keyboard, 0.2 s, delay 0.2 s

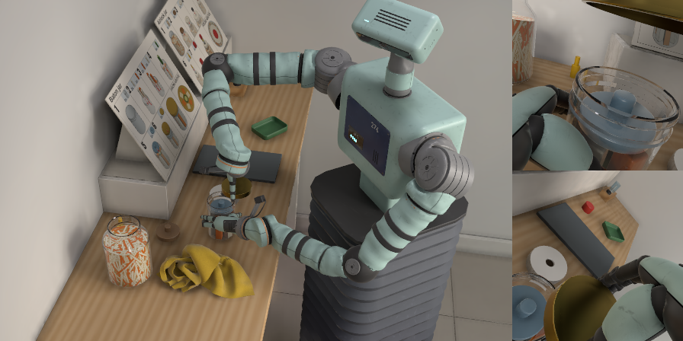R -35 1201 1474, 0 100 3, 17 -3 99, 81, tips 12 -10 103, 18 88 105, 3 86 105. L -80 1321 1480, -17 50 85, 98 1 19, 81, tips 13 14 102, 17 -91 104, 3 -82 105. Base. Camera 1383, 1 61 79, 100 -2 0

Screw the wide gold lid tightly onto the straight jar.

R> x10 L> x17 thumb 1 -23 -1 index 0 15 2 middle 0 10 -1
